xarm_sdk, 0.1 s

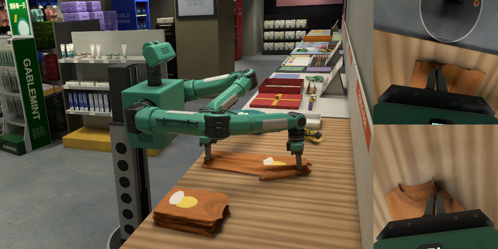R 765 -87 34, 13 0 -99, 0 -100 0, 5. L 346 -81 35, 0 1 -100, 0 100 1, 4. Base. Camera 844 -1681 727, -34 89 -30, 94 34 -5
right.set_servo_cartesian([764.7, -87.0, 34.3, 179.7, -7.3, 0.0])
right.set_gripper_position(35)
left.set_servo_cartesian([345.6, -80.8, 35.0, 179.5, 0.1, 180.0])
left.set_gripper_position(34)
base.move(0.0, 0.0, 0.0)

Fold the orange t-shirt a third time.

right.set_servo_cartesian([764.9, -70.3, 55.2, 179.8, -7.3, 0.0])
right.set_gripper_position(49)
left.set_servo_cartesian([345.6, -64.3, 55.2, 179.3, 0.0, 180.0])
left.set_gripper_position(47)
